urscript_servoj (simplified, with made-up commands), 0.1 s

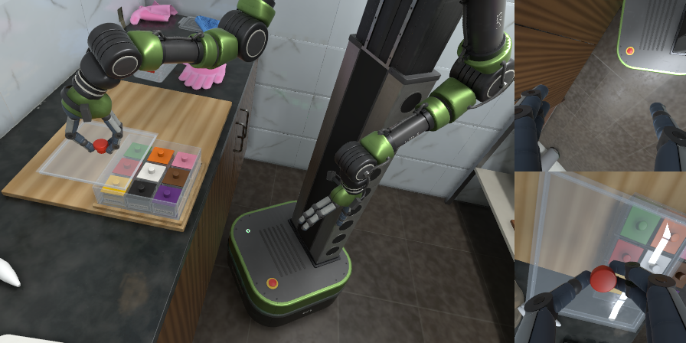R joints -24 26 79 -21 -71 -148, 646 -10 998, 0 0 -100, -99 13 0, 21, tips 0 -18 144, 12 20 146, -12 20 146. L joints 2 -50 111 -1 -80 -2, 122 223 787, 38 0 -93, -93 0 -38, 126, tips 0 75 145, 12 -74 147, -12 -74 147. Torso joints 745. Base. Camera 597 633 1537, -35 -61 -71, -91 39 12
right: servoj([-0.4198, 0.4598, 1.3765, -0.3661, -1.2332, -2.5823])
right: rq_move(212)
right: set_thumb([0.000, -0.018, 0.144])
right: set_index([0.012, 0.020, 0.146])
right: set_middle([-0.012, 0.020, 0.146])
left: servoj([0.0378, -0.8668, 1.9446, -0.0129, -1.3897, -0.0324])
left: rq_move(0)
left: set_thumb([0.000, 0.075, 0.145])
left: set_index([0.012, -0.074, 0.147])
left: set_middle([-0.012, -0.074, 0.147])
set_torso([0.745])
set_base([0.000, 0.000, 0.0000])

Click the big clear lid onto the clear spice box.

right: servoj([-0.5177, 0.3499, 1.5232, -0.4132, -1.3075, -2.5066])
right: rq_move(242)
right: set_thumb([0.000, -0.004, 0.139])
right: set_index([0.012, 0.007, 0.143])
right: set_middle([-0.012, 0.010, 0.143])
left: servoj([0.0381, -0.8658, 1.9440, -0.0130, -1.3902, -0.0327])
set_base([0.000, 0.000, 0.0001])
